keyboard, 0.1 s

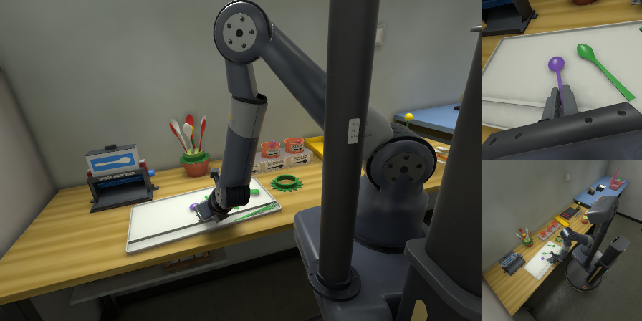R -151 445 645, -47 65 60, 79 0 62, 9. Base. Camera 468, -4 39 92, 100 9 0

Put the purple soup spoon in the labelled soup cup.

> d1 r7 w1 l1 x1
